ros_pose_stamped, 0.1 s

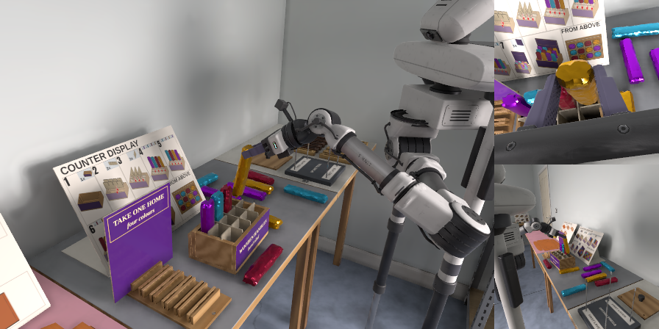R 703 10 270, 73 -46 -51, -54 -84 -1, 38. Base. Camera 819 915 633, -11 -91 -40, -99 10 3
pose: {position: {x: 0.7029, y: 0.0105, z: 0.2699}, orientation: {x: 0.833, y: -0.246, z: 0.477, w: 0.134}}
gripper: {position: 0.0384}
base: {forward: 0.0000, left: 0.0000, turn_left: 0.000}

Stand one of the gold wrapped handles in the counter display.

pose: {position: {x: 0.7108, y: 0.0101, z: 0.2539}, orientation: {x: 0.823, y: -0.240, z: 0.495, w: 0.144}}
gripper: {position: 0.0353}
base: {forward: 0.0001, left: 0.0000, turn_left: 0.000}
